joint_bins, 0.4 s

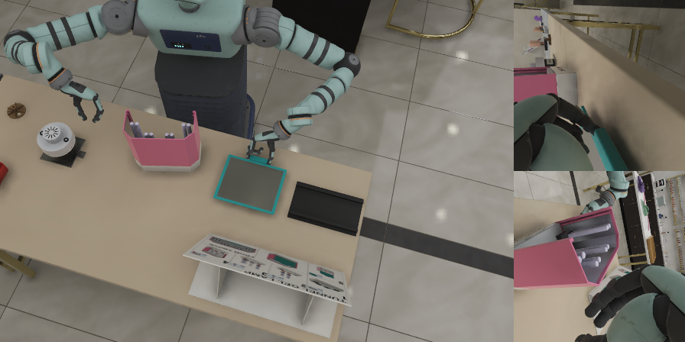R joints 70 80 -14 112 -98 94 105, 502 -229 258, 46 2 -89, -2 100 0, 17, tips 12 25 104, 20 54 105, 5 54 105. L joints 13 70 0 126 110 -60 -69, 462 250 19, 64 -14 -76, 21 98 0, 38, tips 13 -4 105, 13 -73 105, 5 -37 61. Torso joints 136. Base. Camera 1195 270 1406, -44 -1 -90, -8 100 2

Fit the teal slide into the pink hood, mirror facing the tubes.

128 128 128 128 128 128 128 53 128 128 128 128 128 128 128 128 128 147 145 136 128 148 118 147 71 128 124 128 129 132 128 128 128 126 128 128 128 128
